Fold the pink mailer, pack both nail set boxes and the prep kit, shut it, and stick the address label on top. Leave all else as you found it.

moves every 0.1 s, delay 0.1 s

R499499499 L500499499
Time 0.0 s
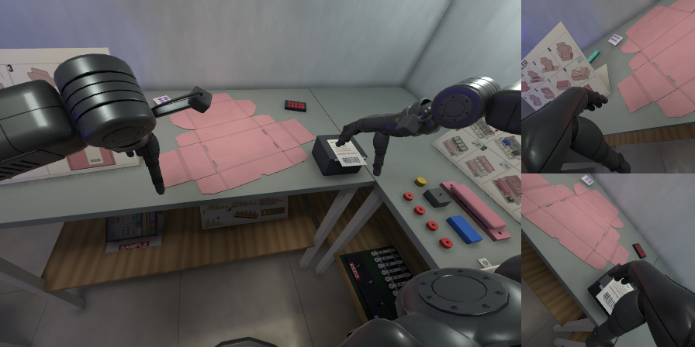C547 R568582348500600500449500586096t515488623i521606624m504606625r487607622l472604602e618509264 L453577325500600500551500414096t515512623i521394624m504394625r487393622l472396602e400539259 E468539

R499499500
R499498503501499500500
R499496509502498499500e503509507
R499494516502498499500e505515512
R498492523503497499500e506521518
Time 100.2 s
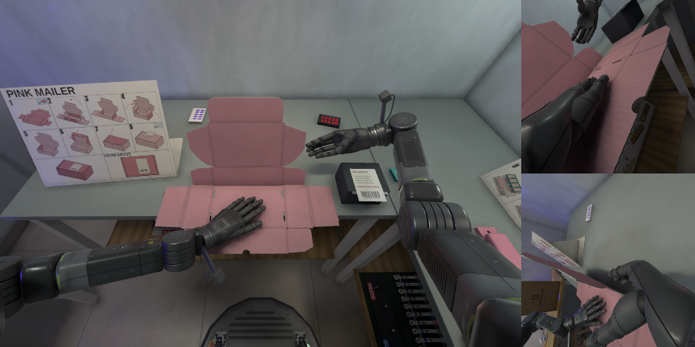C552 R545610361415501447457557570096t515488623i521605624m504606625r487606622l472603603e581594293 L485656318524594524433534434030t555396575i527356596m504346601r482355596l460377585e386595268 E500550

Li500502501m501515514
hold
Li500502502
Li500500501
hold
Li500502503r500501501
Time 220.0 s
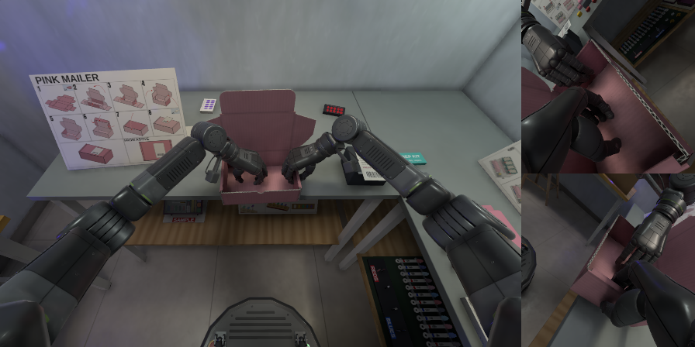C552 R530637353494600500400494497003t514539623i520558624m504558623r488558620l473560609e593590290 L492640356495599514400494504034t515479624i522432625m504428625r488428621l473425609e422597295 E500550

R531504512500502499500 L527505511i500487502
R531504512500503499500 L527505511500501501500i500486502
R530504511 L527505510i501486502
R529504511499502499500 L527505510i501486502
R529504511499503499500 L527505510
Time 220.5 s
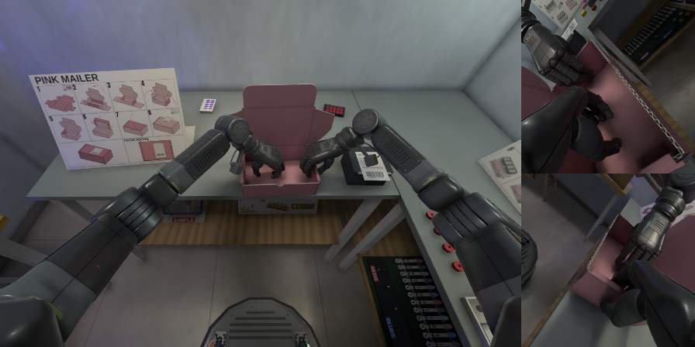C552 R544637359494600501400494499003t514539623i520557624m504558623r488558620l473560609e596588290 L507640362495599514400494504035t515479624i521430625m504428625r488428621l473425609e436594301 E500550

R527504510 L526505509500501501500i501485501
R518504507 L517505505
Li501485501
hold
Rt506535481i500485494r501492496l500498500
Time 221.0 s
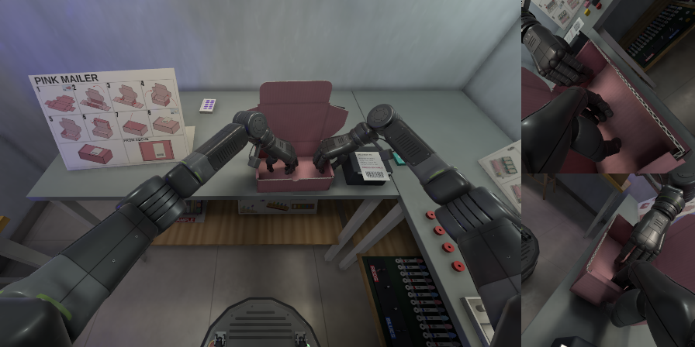C552 R554636362494600500400494500003t514539623i520557624m504558623r488558620l473560609e596585291 L516640366494599514400494505036t515479624i521427625m504428625r488428621l473425609e447590304 E500550

Rt505528487i500489496m500493498r501494497l500499500
Rt501510497i500496499m500498499r500498499 Li501489501
Rt500499500i500501500m500501500r500501500l500501500
R502504500500501500500i500501500m500501500r500501500l500502500 Li500490501
Rt500499499i500502500m500502500r500502500l500503500
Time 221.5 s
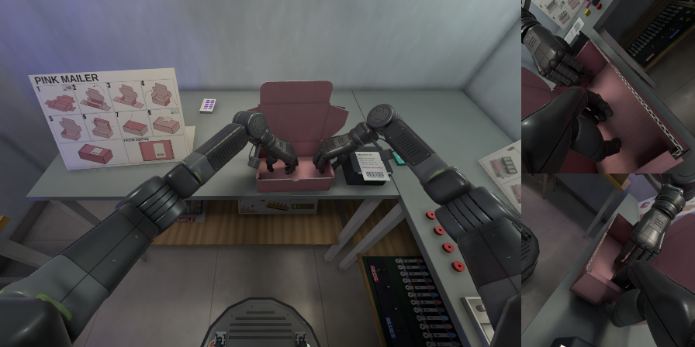C552 R554637362495600500400495501007t514537623i520558624m504559623r488559620l473560609e596585291 L516639366495599514400494505037t515479624i521426625m504428625r488428621l473425609e447590304 E500550

Rt500498500i500502500m500502500r500502500l500503500
Rt500493500i500506500m500506500r500506501l500507500 Li501491501
Rt501486501i500513501m500513501r500512501l500510500 Li501492501
R499499499i500512501r499511501l500510500
Rt501492501i501507501m500507501r499506501
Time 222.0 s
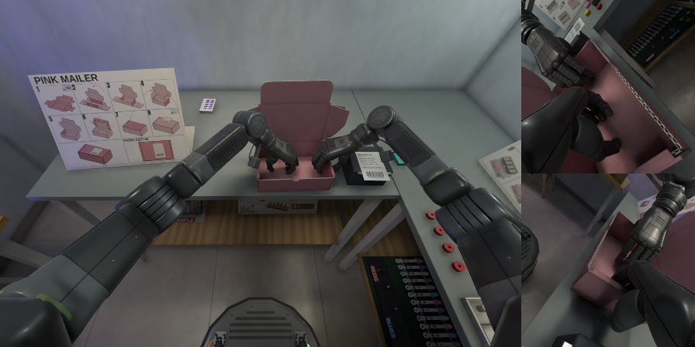C552 R555638362494600500400494501027t514527624i520568625m504569624r488569621l473570609e596586291 L517639365495599514400494505037t515479624i521426626m504428625r488428621l473425609e447590303 E500550

Rl499503500 Li500493501
L499506498
Li500493501
Rr500501500 Li500493501
Li501494501
R499496500 L499503498
R499491500 L498497499
R500481499 L498482500500499502500
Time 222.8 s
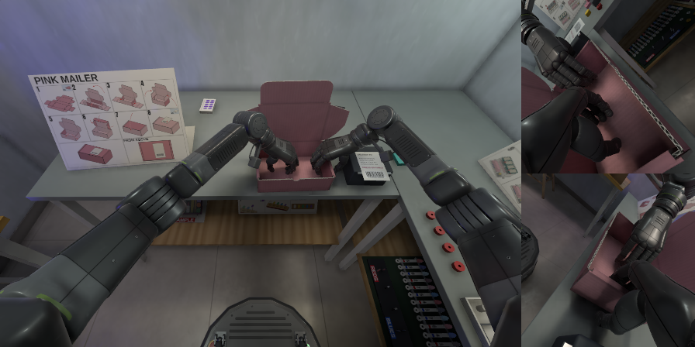C552 R554637362494600500400494501036t515522624i521572626m504573625r487573622l472574609e596585291 L517639365495599514400494505036t515479624i521426626m504428625r488428621l473425609e447590303 E500550

R500473499e508488501 L499465501500498501500i500498500
R499469499 L498455500500497500500i499505499
R498470498 L495456500i499506499
R499470499 L487459498500499500500i500505499
R499470499 L479464495500499500500e479489505
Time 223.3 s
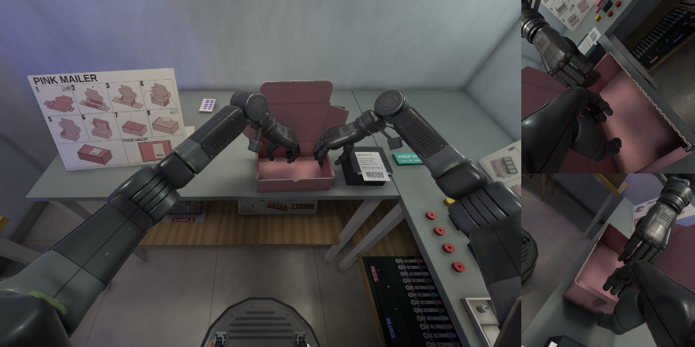C552 R554625362494600500400494501036t515522624i521572626m504573625r487573622l472574609e599581291 L515623366493599514400493502037t515479624i521425626m504428625r488428621l473425609e443585306 E500550

R499470499 L471467493i500501500
R499472499 L470472492
R500482499 L481482495
hold
L500499499
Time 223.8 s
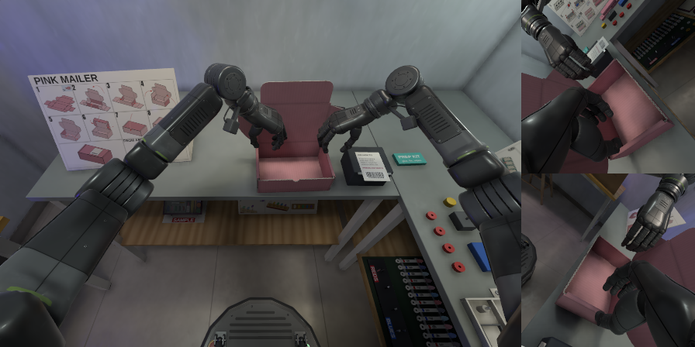C552 R555611362495600500400494501036t515522624i521572626m504573625r487573622l472574609e601576292 L504608363493599514400493501036t515479624i521427625m504428625r488428621l473425609e432581307 E500550

hold
hold
hold
R498498498 L498499499
R498498497 L498499499
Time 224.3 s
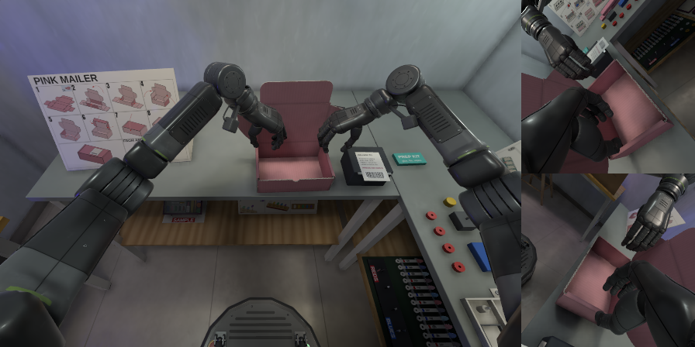C552 R555611362494600500400494501036t515522624i521572626m504573625r487573622l472574609e601576292 L504608363493599514400493501036t515479624i521427625m504428625r488428621l473425609e432581307 E500550

R498498497
hold
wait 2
Lt500501500i500499500m500499500
Lt500508502i501490502m500494502r500505498l500501500
Lt500520502i502478502m501483502r501518487l503515496
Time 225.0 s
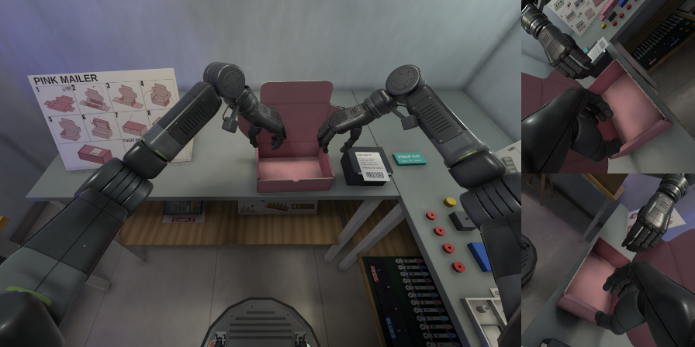C552 R554611361494600500400494501036t515522624i521572626m504573625r487573622l472574609e601576292 L503608363493599514400493501037t515479624i521427626m504427625r488428621l473425609e432581307 E500550

Lt500528500i502475500m501474501r502530468l506532481
Lt500525497i502478497m502473499r502526454l506533462
Lr502512461l504518458
Lm501492498l501505473
Ll500500490
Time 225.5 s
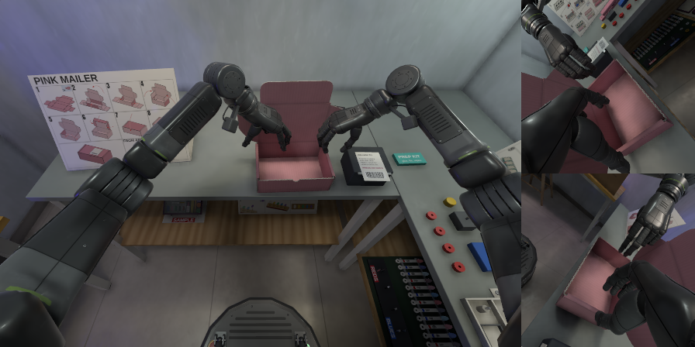C552 R554611361494600500400494501036t515522624i521572626m504573625r487573622l472574609e601576292 L503608363493599514400493501096t515511623i524397625m506395626r490460570l479462567e432581307 E500550

Lr500500498
Rt500499500i500502500 Ll500500498
Rt500492502i500510502m501505502r501494498l500499500 Lr500500499
Rt500480501i501522501m501516502r501481486l503486496
Rt500472499i502525500m502526501r502469467l506468481 Ll500500499
Rt500475497i502522497m502527499r502474454l506468463 Ll500499499
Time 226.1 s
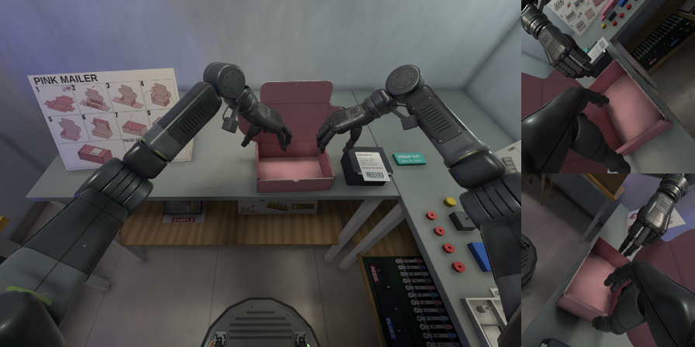C552 R554611361494600500400494501062t515509626i522588627m504583627r488559613l474565607e601576292 L503608363493599514400493501096t515513623i524396625m506394625r490460566l479462561e432581307 E500550

Ri502513497r502488461l505482458
Rl501495473
hold
Rr500500498
R499499498500506501500t500505501i500495501m500496500l500501497 L495500499495494497500t500499500i500500501m500501500
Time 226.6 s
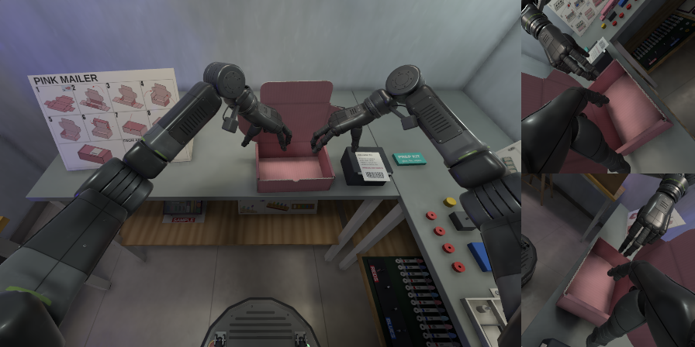C552 R554611361494600500400494501096t515488623i524606624m506606626r490540567l479538563e601576292 L503608363493599514400493501096t515512623i524396625m506394625r490460566l479461560e432581307 E500550

R499500496499516504500 L489503501487484491500t500491502i500504501m500505501r500500499l500500499
R499501494498523506500m500496500 L483505502482477488500t500498500i500502500m500503500r499500500
R499501493498525506500t500504501i500503499m501500500r500500499l500500499 L482506501480475487500t500499500m500502500
R499502493499525506500t501509502i500502500m500498500r500501498l500500498e521507474 L482506501480475486500t500502500
R499502494499525506500t501500500i500504498m500501499r500501500l500500499 L482507501480475486500i500499500
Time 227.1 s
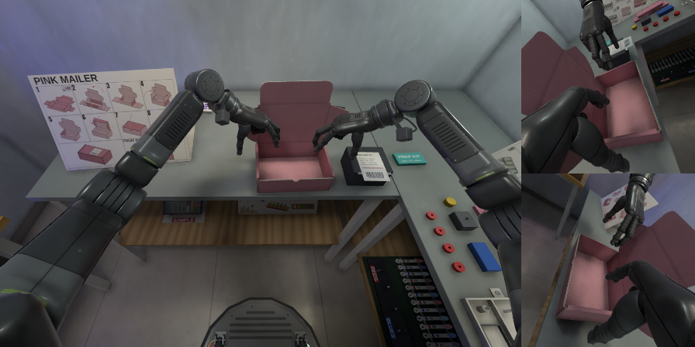C552 R554612359486599501407487535090t515495625i523598627m507602626r490540566l479539560e608580283 L498610363511598486406506467096t515509624i524398625m506397625r490460566l478461559e428586304 E500550

R500502494499526506500t500503501i500503499m500498500r500500499 L481507501480475486500
R499501494499526507500t500495499i500502499m500499500r500500501l500500501 L482507500480474486500
R499502493499525507500m500499500 L482507500480475487500
R499502493498525506500 L482507499481475487500
R499502493498526506500 L481508499480474487500
